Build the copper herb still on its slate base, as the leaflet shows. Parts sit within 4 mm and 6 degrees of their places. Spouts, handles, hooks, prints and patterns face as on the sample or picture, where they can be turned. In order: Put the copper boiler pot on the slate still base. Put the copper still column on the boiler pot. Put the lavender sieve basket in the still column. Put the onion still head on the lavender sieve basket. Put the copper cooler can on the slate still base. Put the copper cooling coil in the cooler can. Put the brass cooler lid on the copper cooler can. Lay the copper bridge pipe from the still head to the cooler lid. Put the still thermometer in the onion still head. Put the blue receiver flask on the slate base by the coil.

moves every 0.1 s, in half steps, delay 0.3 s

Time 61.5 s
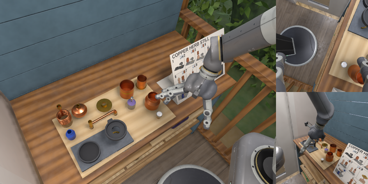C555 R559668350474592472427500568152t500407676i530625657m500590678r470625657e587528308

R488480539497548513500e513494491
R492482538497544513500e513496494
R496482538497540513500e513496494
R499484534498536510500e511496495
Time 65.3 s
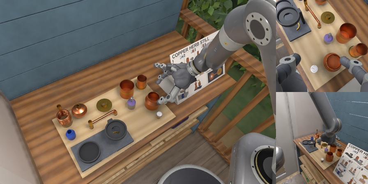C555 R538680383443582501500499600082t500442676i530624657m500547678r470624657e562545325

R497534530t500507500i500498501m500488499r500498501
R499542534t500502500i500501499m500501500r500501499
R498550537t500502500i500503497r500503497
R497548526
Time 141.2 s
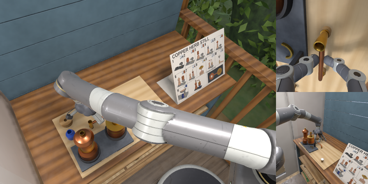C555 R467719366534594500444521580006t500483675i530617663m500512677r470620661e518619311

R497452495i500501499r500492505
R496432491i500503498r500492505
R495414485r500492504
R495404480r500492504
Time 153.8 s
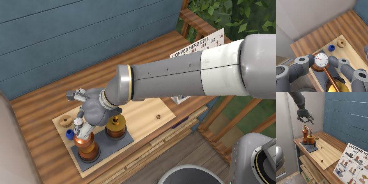C555 R462651326443582503502497600025t500473675i530597676m500522677r470595676e568533283

R500516500
R500516500
R501514502
R502510499
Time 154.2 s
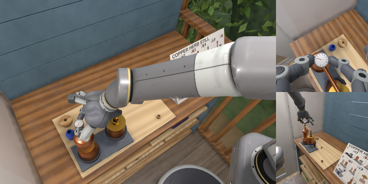C555 R462655326443582503501497600025t500473675i530597676m500522677r470595676e566534285

hold
hold
hold
Rt500514495m500479492
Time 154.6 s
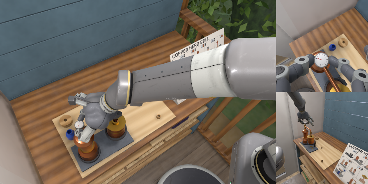C555 R462656326443582503501497600025t500473675i530597676m500522677r470595676e565535285

Rt500505499m500493498
Rt500499500m500501500
Rt500498500m500502500
Rt500497500m500502500
Rt500496500m500503500
Rt500494500i500513492m500507500r500515492
Rt500496500i500517490m500506500r500517491
Ri500516490r500519488
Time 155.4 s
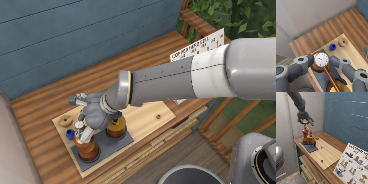C555 R462657325443582503501497600032t500471675i530597676m500525678r470595676e565535285

Ri500515489r500516489
R501500502i500511491r500513490
R503492501i500508493
R506482499
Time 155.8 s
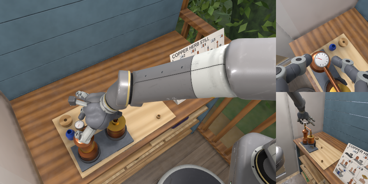C555 R462657325443582503501497600042t500466675i530614666m500532678r470613666e565535285

R511468499i500502498r500504497
R513460498
R509464500i500501499r500503497
R503476501r500501499
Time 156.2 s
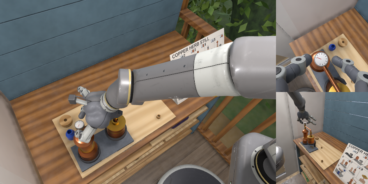C555 R463654325443582503501497600042t500466676i530623658m500532678r470621660e568533285

R498490501
R498498501
hold
hold
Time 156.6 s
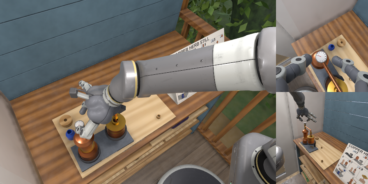C555 R464646325443582503501497600042t500466676i530624657m500532678r470625657e573531284

B501500500
B509500500
B523500499
B538500494
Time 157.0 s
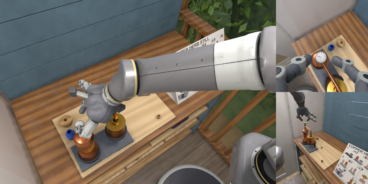C555 R464646325443582503501497600042t500466676i530624657m500532678r470625657e572531284

B548499489
B553498489
B552498491
B546498494
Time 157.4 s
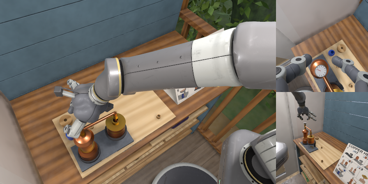C555 R450646328443582502499497600042t500466675i530624657m500532678r470625657e559531288

B534498495
B519498496
hold
hold
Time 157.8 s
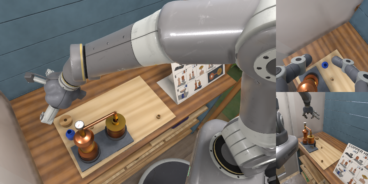C555 R431647338443582502501497600042t500466676i530624657m500532678r470625657e540531296

hold
hold
R498504501
hold
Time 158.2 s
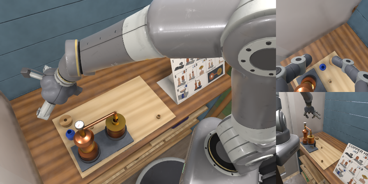C555 R431646339443582503501497600042t500466675i530624657m500532678r470625657e539531297

hold
hold
hold
hold
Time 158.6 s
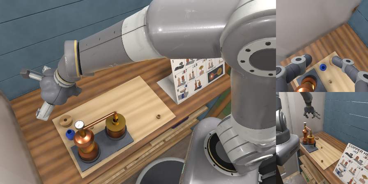C555 R431646339443582503501497600042t500466675i530624657m500532678r470625657e539531297

B500500500
R500504500e496494502
Re488486504
Re485480505
Re483476506
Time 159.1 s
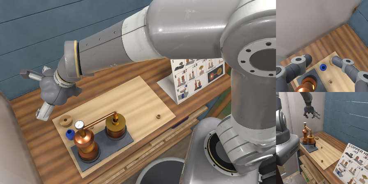C555 R431646339443582503501497600042t500466675i530624657m500532678r470625657e539531297

Re480474510
Re480472510
Re482474509
Re484478508
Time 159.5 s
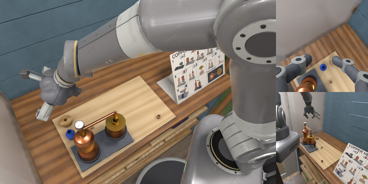C555 R431646339443582503501497600042t500466676i530624657m500532678r470625657e535526299

R500500500e487482506
Re493488504
hold
R502502499
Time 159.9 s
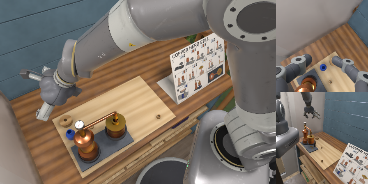C555 R431646339443582503501497600042t500466675i530624657m500532678r470625657e531521300

hold
hold
hold
R502508504498494501500t500496500m500504500
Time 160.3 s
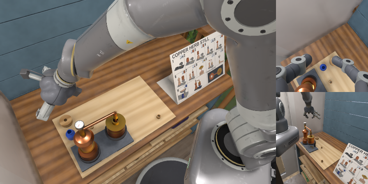C555 R431646339443582503501497600042t500466675i530624657m500532678r470625657e531520301

R501514506497486504500t500491500m500509500
R502520513496478506500
R503524514495470507500
R504530516495466507500
R503532519494464510500
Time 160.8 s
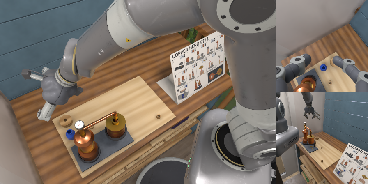C555 R431648339442581498494498600053t500461676i530624657m500537678r470625657e529522305

R503534519494462510500
R504534521493462508500
R503536519493464508500
R504538521493464508500
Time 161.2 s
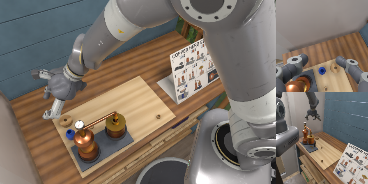C555 R431654342440577479468501595060t500458675i530624657m500541678r470625657e522528316

R504538521493464508500
R504538521494464510500
R504542521494462510500
R503544519493462508500
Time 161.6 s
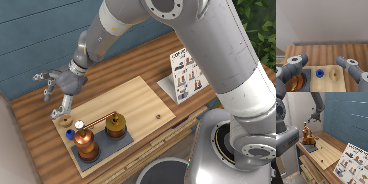C555 R432661346444572459443502582060t500457675i530624657m500541678r470625657e514538330

R504548521493464508500
R504550521494464510500
R504552518494464510500
R504556518493464508500
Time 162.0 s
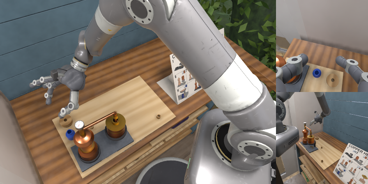C555 R433670350454566441422501562060t500457675i530624657m500541678r470625657e509553344

R504562516493464508500
R504568513494464510500e482608536
R503576510496464509500
R504580507496466509500
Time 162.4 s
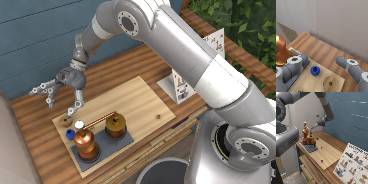C555 R434681354469560427407498537060t500457675i530624657m500541678r470625657e505574356

R504576503495472507500
R503568501496476506500
R502562499498480505500
R499552494497488504500
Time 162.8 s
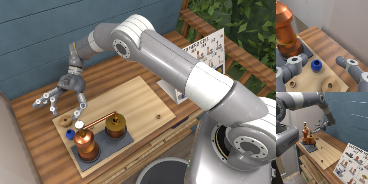C555 R436698356486555418401493511060t500457675i530624657m500541678r470625657e503601361

R498540487499494503500
R498522492
R499508498
hold
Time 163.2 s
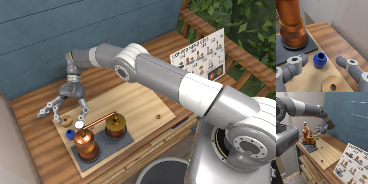C555 R436710354496553415401490499060t500457675i530624657m500541678r470625657e503621360

hold
R498516492
R498532483
R497544477
